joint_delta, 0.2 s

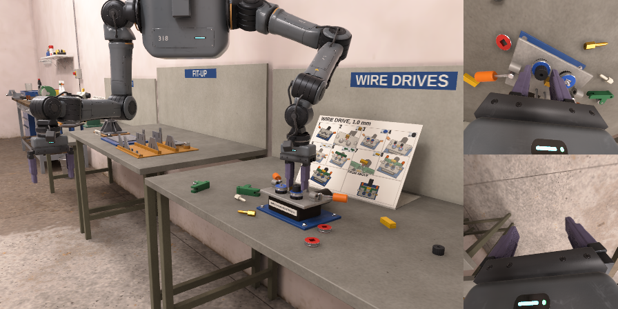R joints -2 0 17 102 10 -98 113, 407 -367 137, 4 1 -100, 65 -76 2, 94. L joints 52 58 -84 89 -62 -18 -102, 414 379 114, 0 0 -100, -61 -80 0, 39. Torso joints 633. Base. Camera 1516 224 442, -98 -4 -21, -3 100 -1

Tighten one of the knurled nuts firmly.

L500500499502500499500461 B500500500
